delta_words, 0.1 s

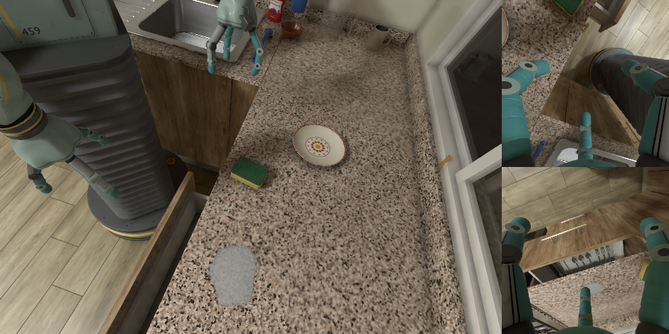R -286 463 270, 14 99 6, 89 -15 42, 142, tips 0 -82 147, 71 41 147, -71 41 147. L -6 375 559, -6 97 -24, -72 -21 -66, 103, tips 0 60 147, 51 -30 147, -51 -29 147. Camera 845, 10 83 55, 99 -11 0

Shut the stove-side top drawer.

R right 2 down 45 near 2 tipaway 3 cw 2 tipright 6 L right 1 down 8 near 5 tipnear 7 ccw 9 tipleft 3 close 3t500500500i497502500m503502500
